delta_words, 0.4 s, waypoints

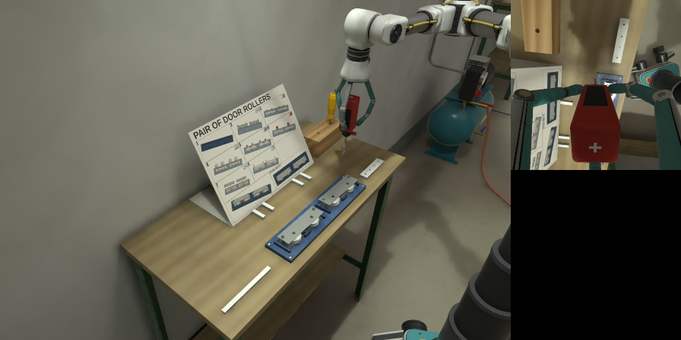R 279 588 1034, 1 100 -1, 46 -1 -89, 43, tips 0 -29 199, 25 13 199, -24 12 199. Base. Camera 801, -1 60 80, 100 1 0

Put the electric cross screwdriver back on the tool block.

R left 53 up 3 away 179 cw 5 close 15t501517496i482483493m514491495 B500500500
